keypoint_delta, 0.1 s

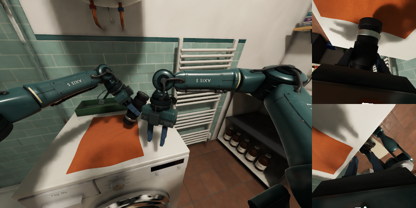R 0 288 265, -10 97 -22, 91 0 -42, 37. L -96 265 437, 53 84 14, -25 0 97, 62. Base. Camera 386, 0 47 88, 100 0 0

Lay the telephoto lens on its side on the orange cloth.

R500500500 L488496492457524483454524495
